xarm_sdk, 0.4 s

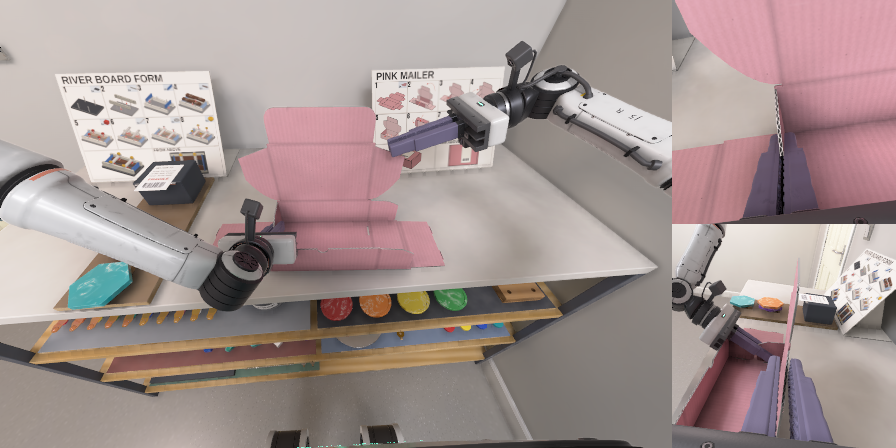R 557 -137 214, 1 94 -35, 100 -1 0, 10. L 530 120 26, 86 -2 -51, -2 -100 0, 2. Base. Camera 149 -4 421, 70 -3 -72, -4 -100 0
right.set_servo_cartesian([557.3, -137.2, 213.7, 179.6, -69.7, 89.9])
right.set_gripper_position(69)
left.set_servo_cartesian([530.1, 120.2, 26.3, 179.7, -59.2, -1.1])
left.set_gripper_position(16)
base.move(0.0, 0.0, 0.0)

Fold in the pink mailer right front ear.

right.set_servo_cartesian([523.6, -137.8, 225.1, 177.3, -52.6, 91.4])
left.set_servo_cartesian([529.7, 121.3, 19.2, 179.8, -59.1, -1.0])
left.set_gripper_position(0)
base.move(0.1, 0.0, 0.0)
